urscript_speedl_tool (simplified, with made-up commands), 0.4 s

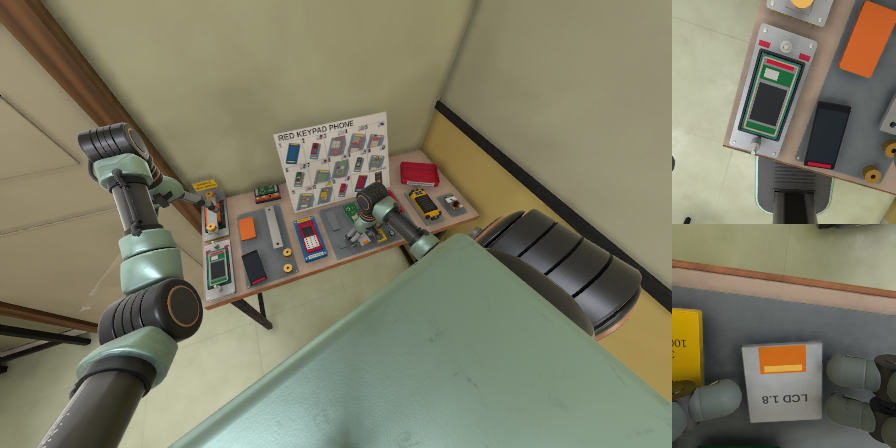R 102 724 430, -2 100 -1, -86 -2 -51, 44, tips 0 -31 129, 12 30 131, -12 30 131. L -400 490 346, 0 100 0, 82 0 57, 126, tips 0 75 145, 12 -74 147, -12 -74 147. Base. Head -35 55. Camera 735, 0 82 57, 100 0 0

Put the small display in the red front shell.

right: speedl(in_tool([0.001, 0.000, 0.001, 0.00, 0.00, 0.00]), a=5)
right: rq_move(193)
right: set_thumb([0.000, 0.014, 0.000])
right: set_index([0.000, -0.017, -0.001])
right: set_middle([0.000, -0.018, -0.002])
left: speedl(in_tool([0.000, 0.000, 0.000, 0.00, 0.00, 0.00]), a=5)
left: rq_move(0)
left: set_thumb([0.000, 0.000, 0.000])
left: set_index([0.000, 0.000, 0.000])
left: set_middle([0.000, 0.000, 0.000])
set_base([0.000, 0.000, 0.000])
set_head([0.00, 0.00])
